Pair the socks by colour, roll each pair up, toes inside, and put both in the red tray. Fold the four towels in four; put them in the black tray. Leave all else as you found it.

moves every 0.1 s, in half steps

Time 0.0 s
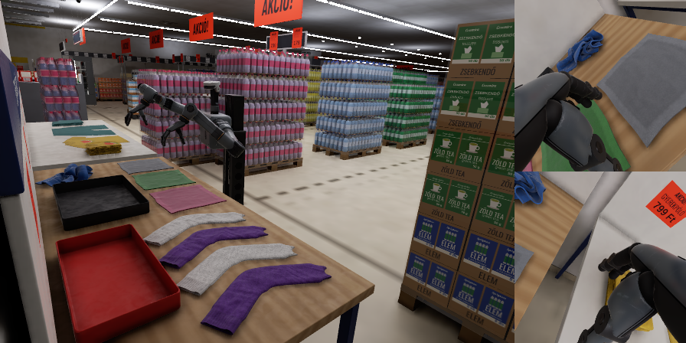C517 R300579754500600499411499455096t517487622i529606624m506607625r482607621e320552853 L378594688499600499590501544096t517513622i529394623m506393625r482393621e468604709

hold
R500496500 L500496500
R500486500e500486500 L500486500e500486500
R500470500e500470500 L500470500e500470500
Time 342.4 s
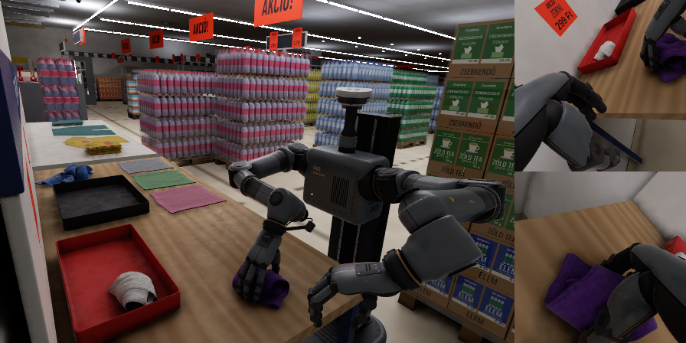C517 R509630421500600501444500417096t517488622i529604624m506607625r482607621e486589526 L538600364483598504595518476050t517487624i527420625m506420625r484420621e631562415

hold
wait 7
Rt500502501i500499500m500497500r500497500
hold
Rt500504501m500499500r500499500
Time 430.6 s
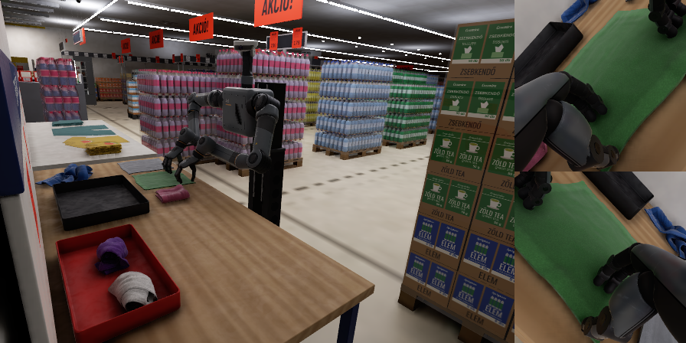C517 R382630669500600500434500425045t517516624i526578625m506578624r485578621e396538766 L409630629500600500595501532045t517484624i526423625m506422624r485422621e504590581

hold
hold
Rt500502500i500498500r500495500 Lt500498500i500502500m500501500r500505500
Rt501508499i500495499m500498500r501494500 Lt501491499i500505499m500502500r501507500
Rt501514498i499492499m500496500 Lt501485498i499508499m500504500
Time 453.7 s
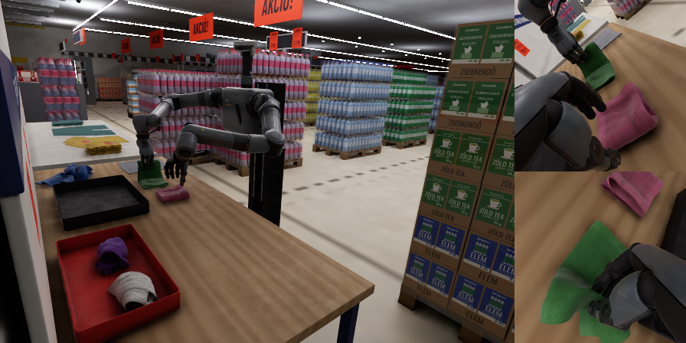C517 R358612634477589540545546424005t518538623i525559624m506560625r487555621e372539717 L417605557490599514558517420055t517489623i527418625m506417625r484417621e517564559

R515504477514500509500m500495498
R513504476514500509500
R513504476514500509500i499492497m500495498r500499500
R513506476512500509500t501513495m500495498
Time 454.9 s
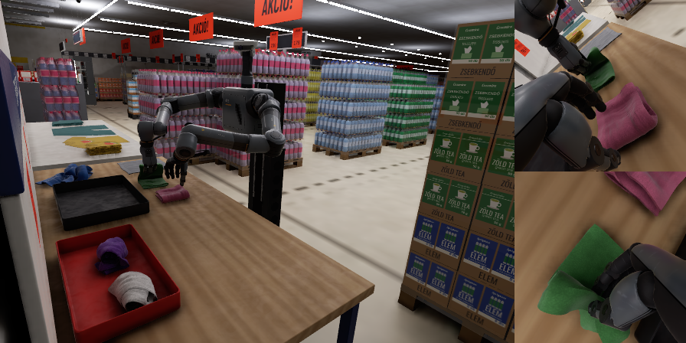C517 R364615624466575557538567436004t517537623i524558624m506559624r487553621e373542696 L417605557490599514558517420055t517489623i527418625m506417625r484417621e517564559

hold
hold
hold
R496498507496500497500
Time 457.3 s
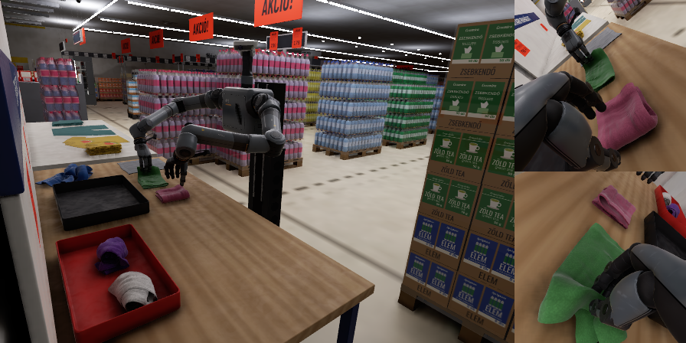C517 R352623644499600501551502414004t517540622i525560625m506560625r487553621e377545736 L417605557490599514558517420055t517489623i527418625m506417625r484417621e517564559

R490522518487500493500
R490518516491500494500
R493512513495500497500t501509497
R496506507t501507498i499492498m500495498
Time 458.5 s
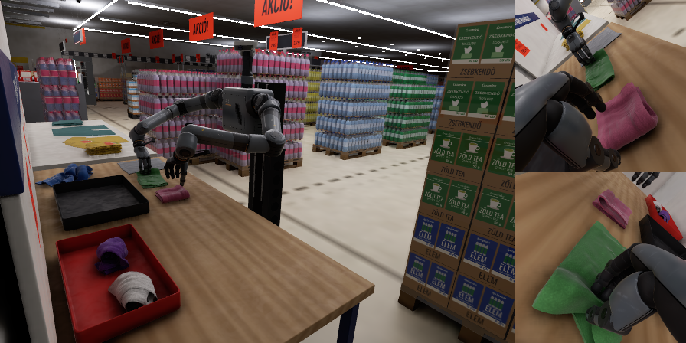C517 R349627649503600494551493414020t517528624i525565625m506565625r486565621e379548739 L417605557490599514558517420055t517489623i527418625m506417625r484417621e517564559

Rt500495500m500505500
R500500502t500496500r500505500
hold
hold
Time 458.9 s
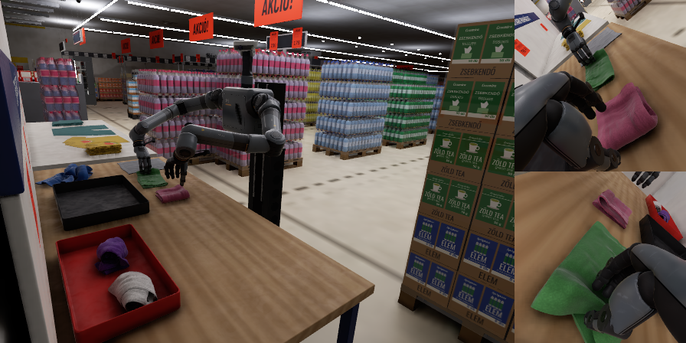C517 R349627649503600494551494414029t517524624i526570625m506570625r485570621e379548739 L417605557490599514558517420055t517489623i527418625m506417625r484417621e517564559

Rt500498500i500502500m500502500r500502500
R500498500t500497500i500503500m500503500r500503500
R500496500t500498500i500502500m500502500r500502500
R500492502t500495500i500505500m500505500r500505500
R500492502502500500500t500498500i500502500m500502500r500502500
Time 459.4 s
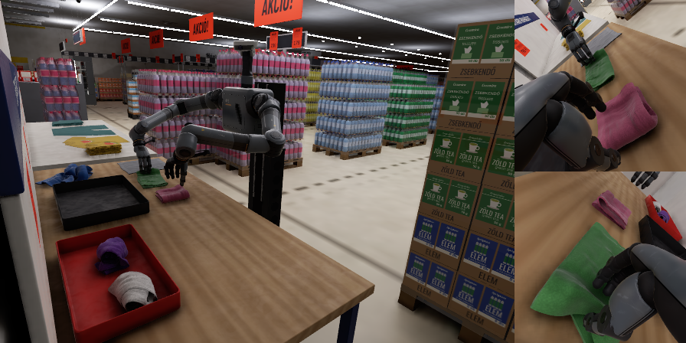C517 R349626649503600494551494414037t517520624i526574625m506574625r485574621e379547739 L417605557490599514558517420055t517489623i527418625m506417625r484417621e517564559

R500490502504500501500t500493500i501506500m500506500r499506500
R500488500504500503500t500498500i500501500m500501500r500501500
R500486500504500503500t500493500i501506500m500506500r499506500
R500486500504500503500t500498500i500501500m500501500r500501500e496486499
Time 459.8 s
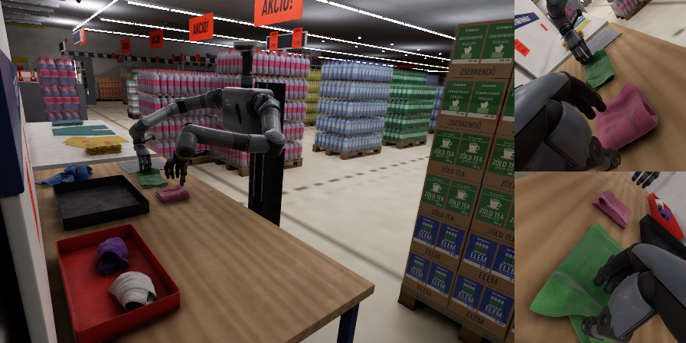C517 R349623649501600497551497414047t517515624i526578625m506579625r485579621e378546739 L417605557490599514558517420055t517489623i527418625m506417625r484417621e517564559

R500486500505500503500t500493500i501507500m500507500r499507500e495484497
R500486498t500494500i501506500m500506500r499506500
R500490500502500500500
hold
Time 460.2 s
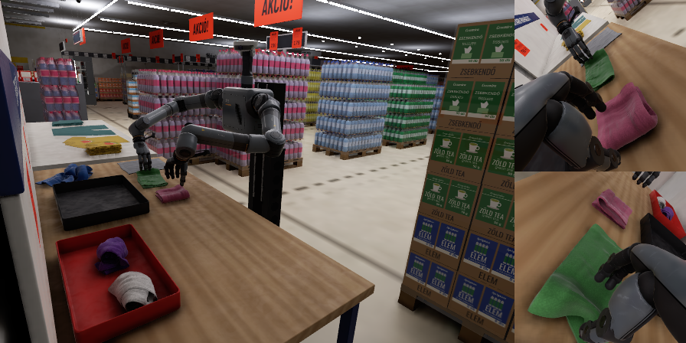C517 R349621649500600500551500414059t517509624i527584625m506585625r484585621e378543739 L417605557490599514558517420055t517489623i527418625m506417625r484417621e517564559

R500500500
hold
hold
R496502499489500494500
R490506498480500488500
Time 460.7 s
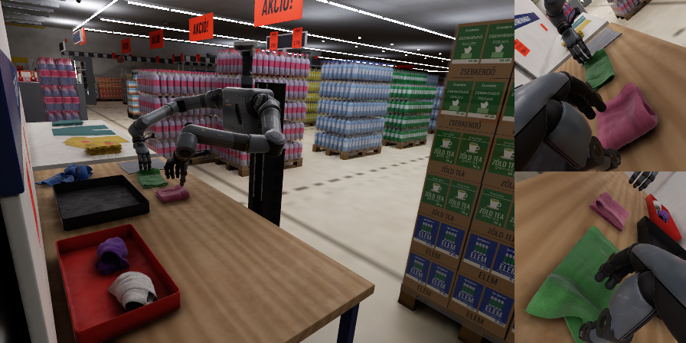C517 R348621649503600494551494414060t517509624i527585625m506585625r484585621e378544739 L417605557490598514558517420055t517489623i527418625m506417625r484417621e517564559

R488510498476500487500
R490508498478500487500
R494508499482500490500
R496508497484500490500
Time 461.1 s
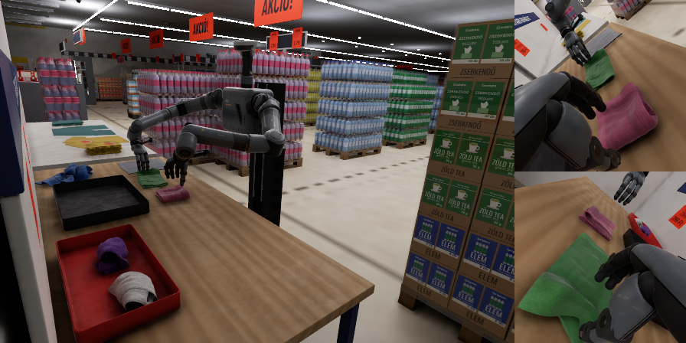C517 R347623648512597479549476417060t517509624i527585625m506585625r484585621e379550739 L417605557490599514558517420055t517489623i527418625m506417625r484417621e517564559

R498510500488500491500
R498510500491500494500
R500510502493500496500
R500510500493502496500
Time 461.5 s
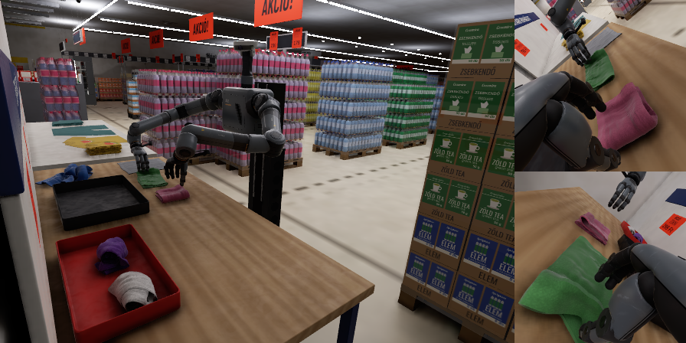C517 R347625648516595472548468419060t517509624i527585625m506585625r484585621e380554738 L417605557490599514558517420055t517489623i527418625m506417625r484417621e517564559

R500510500493500496500
R500510500495500497500
R500506500496500497500
R500504500496500497500
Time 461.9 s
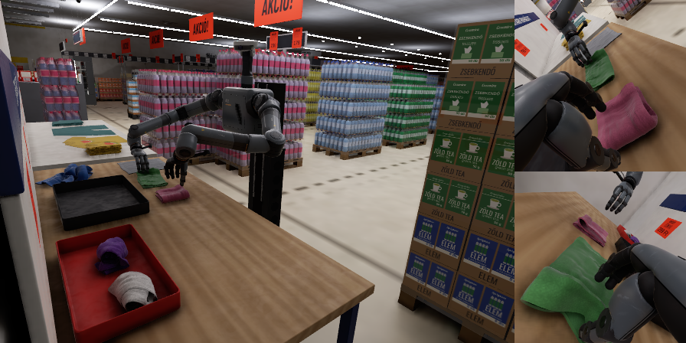C517 R347627647519593468547463420060t517509624i527585625m506585625r484585621e381556737 L417605557490599514558517420055t517489623i527418625m506417625r484417621e517564559

R498502500
R494500499
R489500496
R487502495
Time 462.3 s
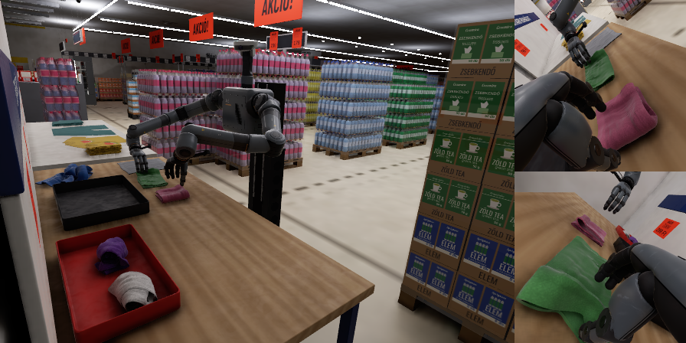C517 R345627647519593468547463420060t517509624i527585625m506585625r484585621e381557735 L417605557490599514558517420055t517489623i527418625m506417625r484417621e517564559

R486502497
R486500497t500501500
R486500497e495496487
R486500497t500499500
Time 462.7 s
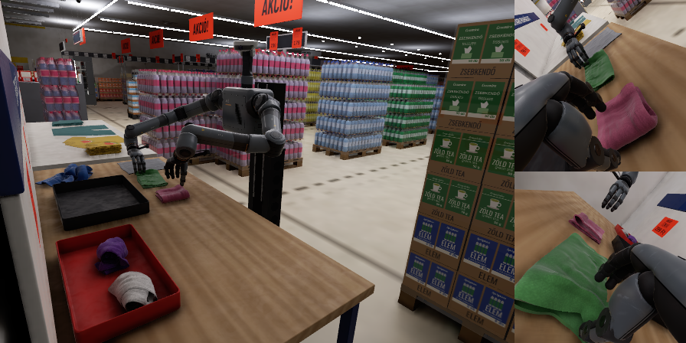C517 R342627646519593468547463420058t517510624i527585625m506585625r484585621e380557732 L417605557490599514558517420055t517489623i527418625m506417625r484417621e517564559

R487500495t500499500
R489500496
R488500498t499499500
R490502498
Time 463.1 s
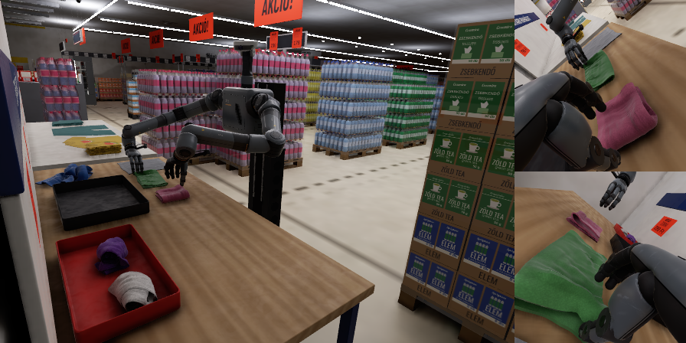C517 R339627646519593468547463420059t517509624i527585625m506585625r484585621e379558729 L417605557490599514558517420055t517489623i527418625m506417625r484417621e517564559

R495500497
R498500500
Rt499499500
hold
R500500500
Rt500498500
hold
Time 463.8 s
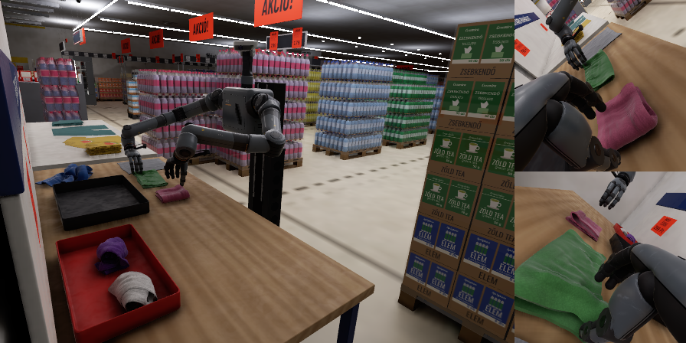C517 R339627645519593468547463420059t517509624i527585625m506585625r484585621e379558729 L417605557490599514558517420055t517489623i527418625m506417625r484417621e517564559

R498494502502500502500
R497488504504500503500
R499486504505500503500t500499500
R500486502505500503500t500501500
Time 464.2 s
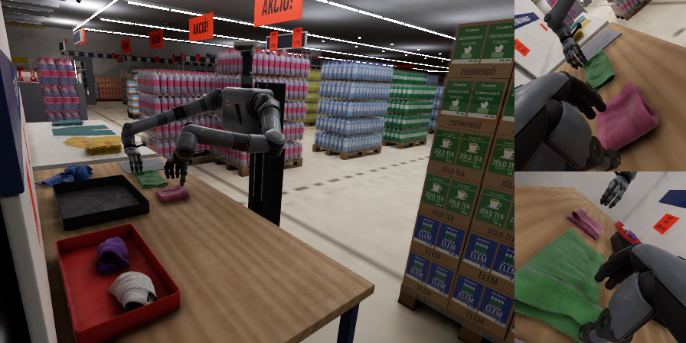C517 R338625646517594471548466419060t517508624i527585625m506585625r484585621e378556730 L417605557490599514558517420055t517489623i527418625m506417625r484417621e517564559

R500488502505500503500
R502490502505500503500
R504492503505500503500
R505494503507500504500
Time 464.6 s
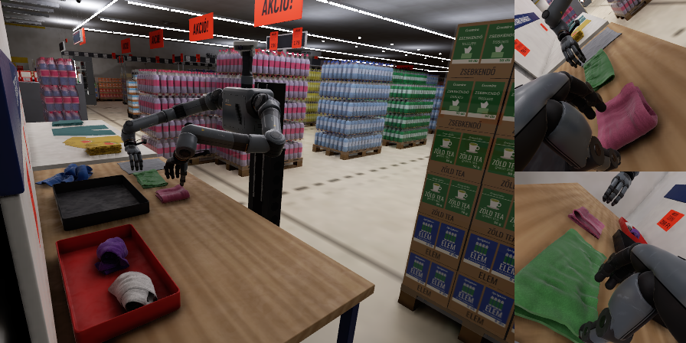C517 R339623647514596475548471417060t517509624i527585625m506585625r484585621e378554732 L417605557490599514558517420055t517489623i527418625m506417625r484417621e517564559

R509494506507500504500
R511494508507500504500
R514496511507500504500
R518496512507500506500
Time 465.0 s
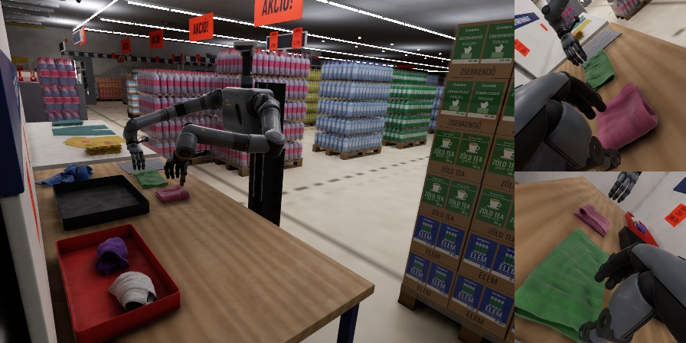C517 R341622649511597481549477416060t517509624i527585625m506585625r484585621e378551735 L417605557490599514558517420055t517489623i527418625m506417625r484417621e517564559

R520494514507500506500
R519496516507500504500e502476521
R523498515509500504500
R524498513507498504500
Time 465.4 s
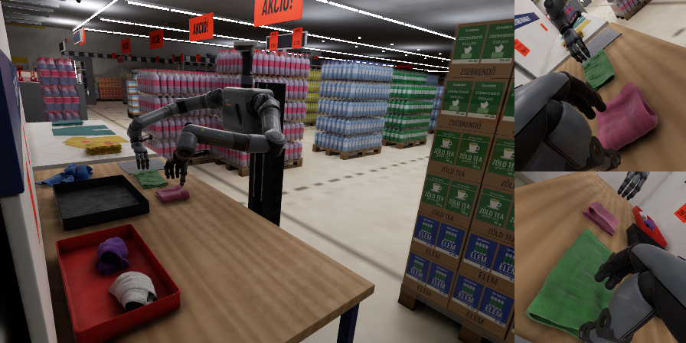C517 R346621652508599487550485415060t517509624i527585625m506585625r484585621e379546741 L417605557490599514558517420055t517489623i527418625m506417625r484417621e517564559

R514498509504498503500
hold
hold
hold
R502506492507498504500
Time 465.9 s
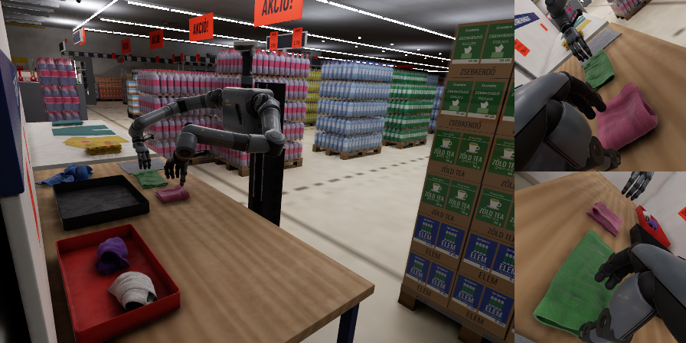C517 R347621653507599488550486415060t517509624i527585625m506585625r484585621e380545742 L417605557490599514558517420055t517489623i527418625m506417625r484417621e517564559

R501512484513496507500
R502514482514496509500
R501514486512498509500
R502514490509498506500
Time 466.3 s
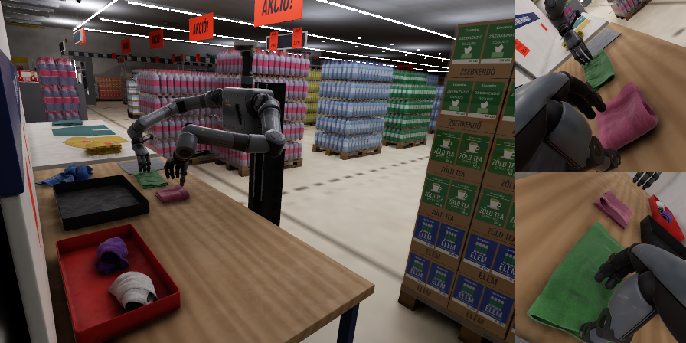C517 R347624650501600498553497415060t517509624i527585625m506585625r484585621e378545738 L417605557490599514558517420055t517489623i527418625m506417625r484417621e517564559

R501512494505498503500
R500512498
R500514498
R500516500
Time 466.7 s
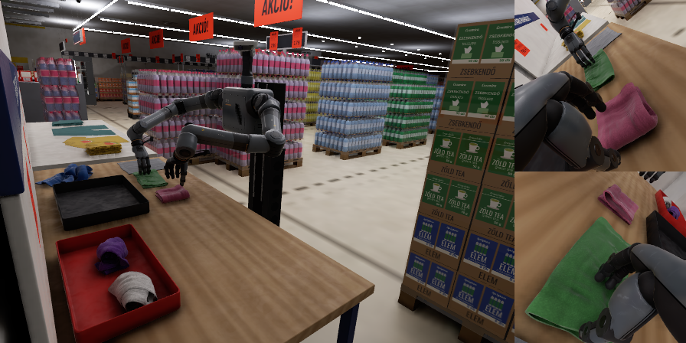C517 R347627649500600500554500416060t517509624i527585625m506585625r484585621e377547736 L417605557490599514558517420055t517489623i527418625m506417625r484417621e517564559

R500514500
R502512500
R502512500
R500508500
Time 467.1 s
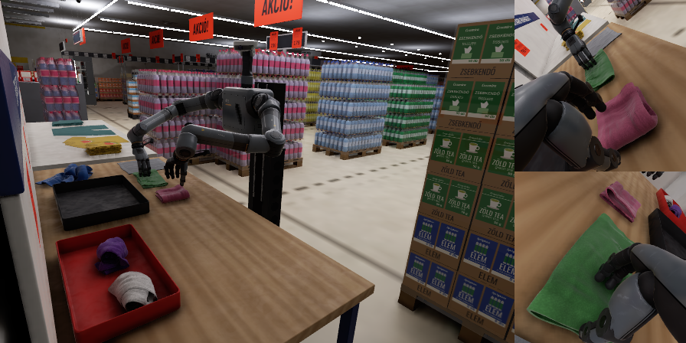C517 R347630649500600500554500416060t517509624i527585625m506585625r484585621e377548735 L417605557490599514558517420055t517489623i527418625m506417625r484417621e517564559

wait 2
Rt500502500i500498500m500498500r500498500
Rt500505500r501494500
Rt501512500i500494500m500496500
Rt501517498i499491499m500495499r500495500
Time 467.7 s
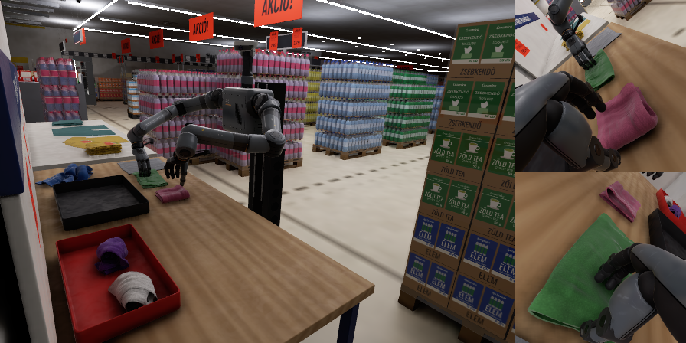C517 R347630649500600500554500416054t517513624i527583625m506583625r484581621e378548735 L417605557490599514558517420055t517489623i527418625m506417625r484417621e517564559

R500504502t501515498i499490499m500494499r500496500
Rt501511498i499491499m500493499r501494500
Rt500504500m500494500r501493500
Rt500500501r501493500
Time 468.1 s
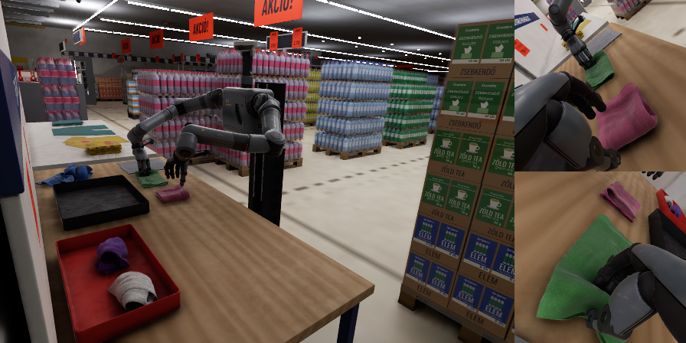C517 R347630649500600500554500416031t518528622i526574624m506576623r485575621e378548735 L417605557490599514558517420055t517489623i527418625m506417625r484417621e517564559

Rt499498501i500498500m500497501
Rt499496501m500499501r500499500
Rt499494501i500500501m500499501r500502500
Rm500499501
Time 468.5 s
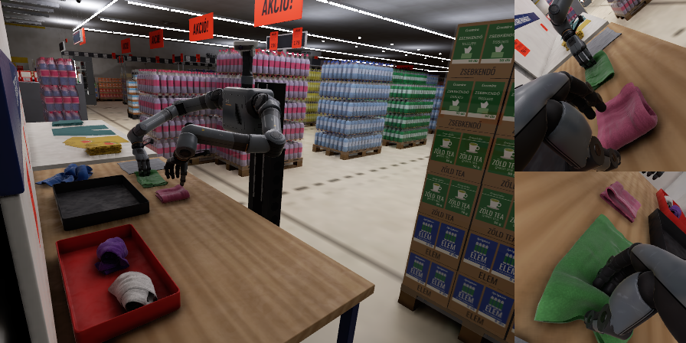C517 R347630649500600500554500416033t517523623i526573624m506574624r485572621e378548735 L417605557490599514558517420055t517489623i527418625m506417625r484417621e517564559

Rt500499500i500499500m500498500r500499500
Rt500502500m500499500r500496500
Rt501509498i500496499m500498499
Rt501515497i499493499m500496499r500497500
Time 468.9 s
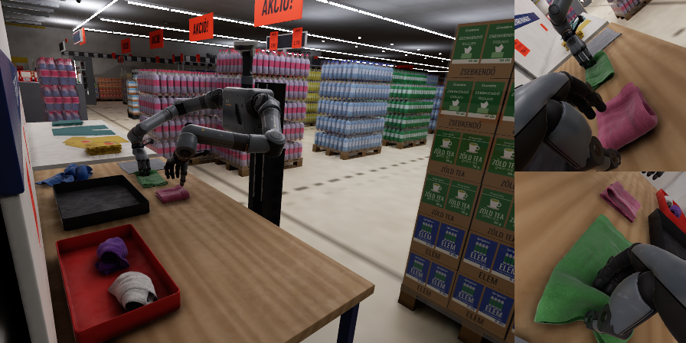C517 R347630649500600500554500416029t517527623i526571624m506572624r485569621e378548735 L417605557490599514558517420055t517489623i527418625m506417625r484417621e517564559

Rt501515497i499492499
Rm500496500r500498500
Rt501507498i500494499m500497499r500497500
Rt500506499i500494499m500496500r500496500
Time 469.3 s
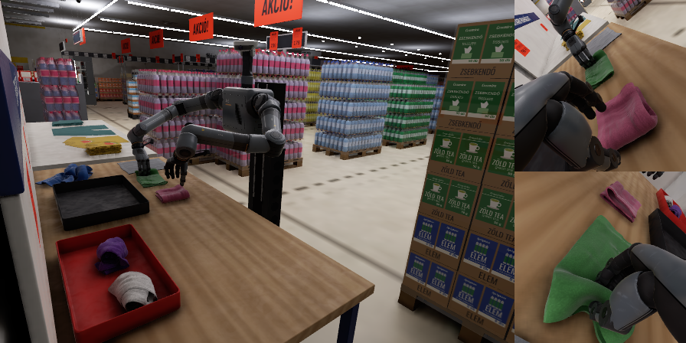C517 R347630649500600500554500416013t518537621i525566624m506568623r486566621e378548735 L417605557490599514558517420055t517489623i527418625m506417625r484417621e517564559

hold
Ri500495499m500497500r500497500
Rt501506498i500494499m500497500r500497500
Rt501507498i499493499m500496500
Rr500498500
Rm500496499r500498500
Rt501508497i499493498r500498500
Rt501509497m500496499
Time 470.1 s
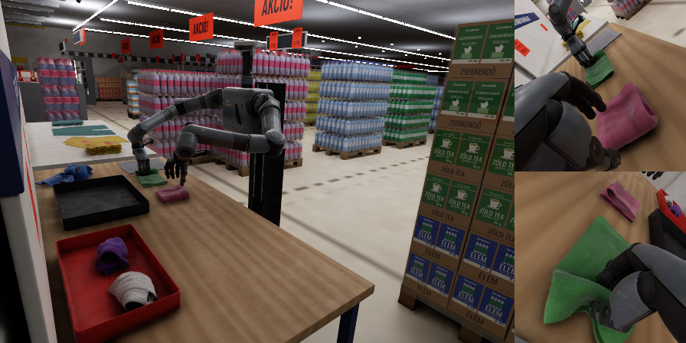C517 R347630649500600500554500416009t518538621i525564624m506564624r486561621e378548735 L417605557490599514558517420055t517489623i527418625m506417625r484417621e517564559

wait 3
Rr500499500
hold
hold
R500490500504500503500
R500478500505500503500
R501474496507500504500i499493498
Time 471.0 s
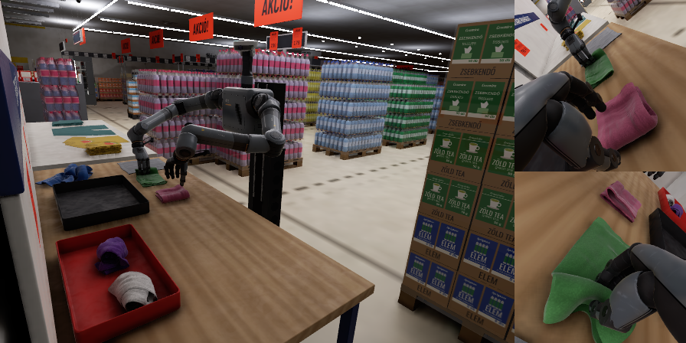C517 R347627649499600502554502416009t518538621i525563624m506564624r486560621e377547736 L417605557490599514558517420055t517489623i527418625m506417625r484417621e517564559

R503474496507500506500
R505474495509500506500
R506474493509500506500
R506476489511500506500r500499500e492478490
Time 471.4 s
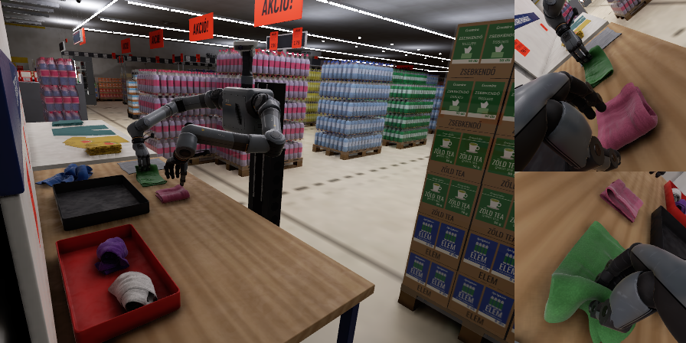C517 R348622648495600508553510416008t517538622i525562624m506564624r486560621e376543736 L417605557490599514558517420055t517489623i527418625m506417625r484417621e517564559

R507476487514500509500t501509497
R510476484516500510500
R512478482518500510500m500497499
R512480480518500512500
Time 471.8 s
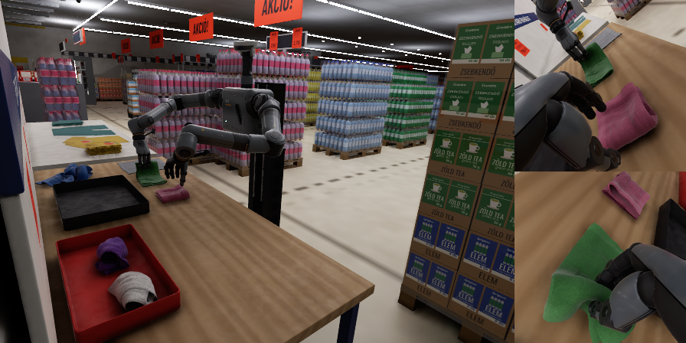C517 R350617645488597520552524418008t517538622i525562624m506563624r486559621e374539732 L417605557490599514558517420055t517489623i527418625m506417625r484417621e517564559

R513482478518500514500
R515488477520500512500t501510497m500497499
R515492479518500512500i499494498
R515498479516498510500
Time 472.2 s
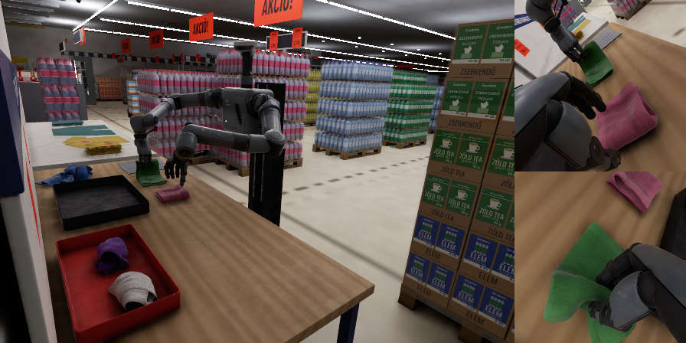C517 R352614641478592533549540422008t517538622i525562624m506563624r486559621e373538725 L417605557490599514558517420055t517489623i527418625m506417625r484417621e517564559

R514500480516498510500m500497499
R512502480514500509500
R512502480514500509500r500499500
R512504480514500509500
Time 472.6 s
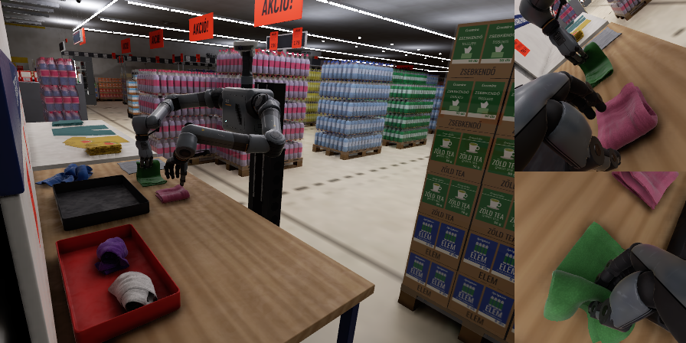C517 R355614637472586544546552428008t517537622i525562623m506563624r486559621e372539716 L417605557490599514558517420055t517489623i527418625m506417625r484417621e517564559

R514504480514500509500
R514506480512500509500
R512508480512500509500
R515510479512500509500
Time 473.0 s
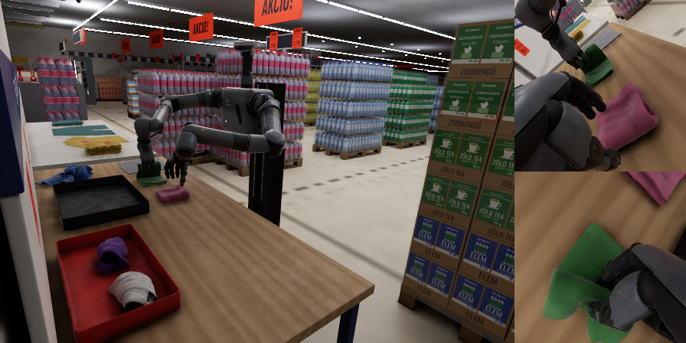C517 R357615633467579552542562434008t517537622i525561623m506563623r486558621e372541708 L417605557490599514558517420055t517489623i527418625m506417625r484417621e517564559

R512510480512500509500t501511496
R509506488
Ri499494499
hold
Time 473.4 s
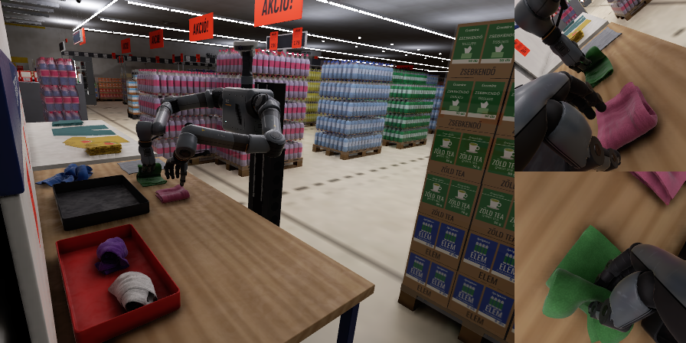C517 R359617630464574556539567437008t517537622i525561623m506563623r486558621e372542702 L417605557490599514558517420055t517489623i527418625m506417625r484417621e517564559

hold
Rm500497499
hold
Ri499494498
